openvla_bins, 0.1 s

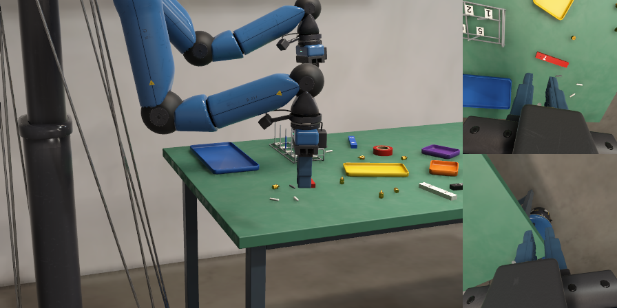R 161 59 1524, 1 96 27, -2 27 -96, 17. L 228 -187 1952, 7 98 21, 27 18 -94, 21. Base. Camera 612, 0 -96 -28

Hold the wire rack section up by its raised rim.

125 123 145 127 134 129 45 121 134 144 127 127 130 57 128 128 128
